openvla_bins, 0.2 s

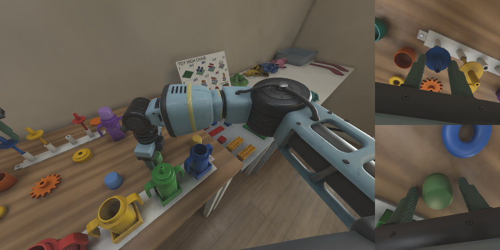R -121 123 470, 1 72 70, 11 -69 71, 68. L -588 49 399, 0 73 69, 67 -51 54, 38. Base. Head -7 43. Camera 1291, 0 -73 -68

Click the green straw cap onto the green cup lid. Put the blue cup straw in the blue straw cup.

128 128 128 128 127 127 158 128 128 128 128 128 128 88 128 128 128 128 128
